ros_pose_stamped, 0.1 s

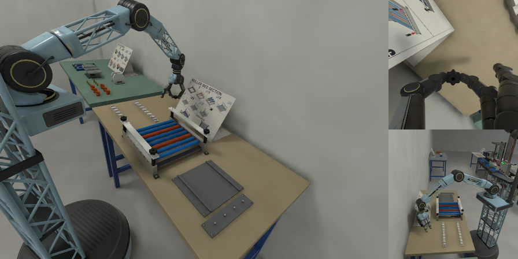R 914 -69 952, 0 0 -100, -44 90 0, 24, tips 0 -25 175, 30 98 175, 0 22 178, -30 99 175. Base. Camera -225 -816 1519, 76 37 -53, 49 -86 10
pose: {position: {x: 0.9140, y: -0.0691, z: 0.9522}, orientation: {x: -0.228, y: 0.974, z: 0.000, w: 0.002}}
gripper: {position: 0.0241}
thumb: {thumb_x: 0.0000, thumb_y: -0.0251, thumb_z: 0.1748}
index: {index_x: 0.0303, index_y: 0.0979, index_z: 0.1749}
middle: {middle_x: 0.0000, middle_y: 0.0223, middle_z: 0.1776}
ring: {ring_x: -0.0303, ring_y: 0.0994, ring_z: 0.1746}
base: {forward: 0.0000, left: 0.0000, turn_left: 0.000}

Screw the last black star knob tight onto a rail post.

pose: {position: {x: 0.9107, y: -0.0705, z: 1.0031}, orientation: {x: -0.227, y: 0.974, z: 0.002, w: -0.001}}
gripper: {position: 0.0093}
thumb: {thumb_x: 0.0000, thumb_y: -0.0027, thumb_z: 0.1662}
index: {index_x: 0.0303, index_y: 0.0944, index_z: 0.1767}
middle: {middle_x: 0.0000, middle_y: -0.0124, middle_z: 0.1606}
ring: {ring_x: -0.0303, ring_y: 0.0983, ring_z: 0.1752}
base: {forward: 0.0002, left: 0.0000, turn_left: 0.000}
